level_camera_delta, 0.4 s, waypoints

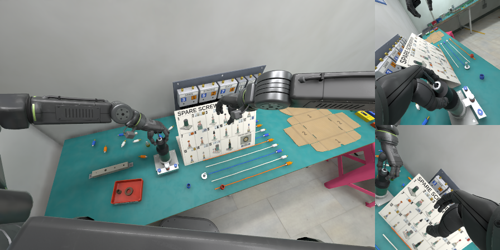R 130 369 325, 0 100 0, -44 0 90, 40, tips 12 13 105, 20 66 105, 5 65 105, -8 34 56, -18 33 50. L -118 508 310, 8 97 -22, -90 -2 -43, 31, tips 15 -18 104, 21 -62 105, 5 -62 105, -8 -34 48, -18 -35 43. Base. Head 4 52. Camera 701, 0 79 61, 100 0 0

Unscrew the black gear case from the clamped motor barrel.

R499501502500500500499t500500500i500500500m500500500r500500500l500500500 L501500498501413498485t499489497i498509498m499508498r500499499l500500500 B500500500
